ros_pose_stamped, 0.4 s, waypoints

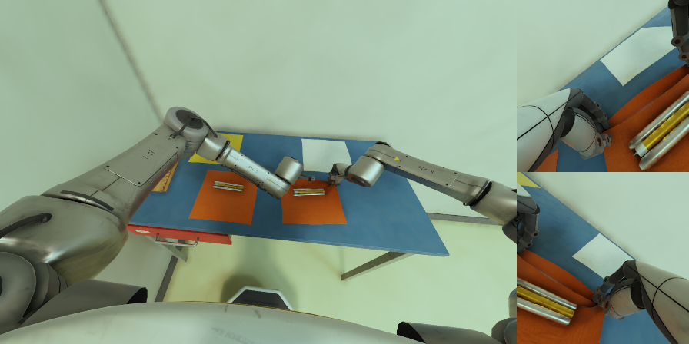R 618 -276 172, -1 0 -100, 100 -1 -1, 0, tips 20 58 129, 28 59 136, 5 53 133, -11 52 131. L 623 -73 148, -2 0 -100, -100 -1 2, 9, tips 17 -41 132, 24 -65 134, 7 -66 134, -11 -68 131. Base. Head 6 50. Camera 133 6 796, 64 7 -77, 11 -99 0
right_pose: {position: {x: 0.6183, y: -0.2762, z: 0.1720}, orientation: {x: -0.712, y: -0.702, z: 0.004, w: 0.002}}
right_gripper: {position: 0.0000}
right_thumb: {thumb_x: 0.0203, thumb_y: 0.0585, thumb_z: 0.1290}
right_index: {index_x: 0.0285, index_y: 0.0591, index_z: 0.1357}
right_middle: {middle_x: 0.0054, middle_y: 0.0526, middle_z: 0.1328}
right_ring: {ring_x: -0.0110, ring_y: 0.0522, ring_z: 0.1308}
left_pose: {position: {x: 0.6234, y: -0.0733, z: 0.1480}, orientation: {x: 0.710, y: -0.704, z: -0.005, w: 0.007}}
left_gripper: {position: 0.0086}
left_thumb: {thumb_x: 0.0171, thumb_y: -0.0406, thumb_z: 0.1321}
left_index: {index_x: 0.0244, index_y: -0.0646, index_z: 0.1342}
left_middle: {middle_x: 0.0065, middle_y: -0.0663, middle_z: 0.1342}
left_ring: {ring_x: -0.0114, ring_y: -0.0675, ring_z: 0.1314}
base: {forward: 0.0000, left: 0.0000, turn_left: 0.000}
head: {pan: 0.106, tilt: 0.874}

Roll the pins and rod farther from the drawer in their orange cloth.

right_pose: {position: {x: 0.6183, y: -0.2762, z: 0.1721}, orientation: {x: -0.712, y: -0.702, z: 0.004, w: 0.002}}
right_thumb: {thumb_x: 0.0223, thumb_y: 0.0823, thumb_z: 0.1131}
right_index: {index_x: 0.0206, index_y: 0.0358, index_z: 0.1242}
right_middle: {middle_x: 0.0055, middle_y: 0.0458, middle_z: 0.1290}
right_ring: {ring_x: -0.0110, ring_y: 0.0521, ring_z: 0.1308}
left_pose: {position: {x: 0.6194, y: -0.0733, z: 0.1479}, orientation: {x: 0.710, y: -0.704, z: -0.005, w: 0.006}}
left_gripper: {position: 0.0000}
left_thumb: {thumb_x: 0.0177, thumb_y: -0.0559, thumb_z: 0.1275}
left_index: {index_x: 0.0233, index_y: -0.0565, index_z: 0.1319}
left_middle: {middle_x: 0.0065, middle_y: -0.0617, middle_z: 0.1330}
left_ring: {ring_x: -0.0114, ring_y: -0.0626, ring_z: 0.1314}
base: {forward: -0.0001, left: 0.0000, turn_left: 0.000}
head: {pan: 0.107, tilt: 0.874}
